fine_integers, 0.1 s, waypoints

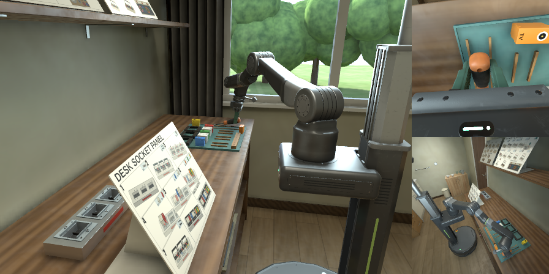R 408 -693 56, 12 0 -99, 1 100 0, 32. Base. Camera 216 1048 541, 20 -93 -32, -98 -21 0
40811,-69322,5595,183,30221,46,3192,0,0,0

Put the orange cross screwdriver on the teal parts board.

40378,-69210,2795,196,31425,-2,2771,-1,-22,2
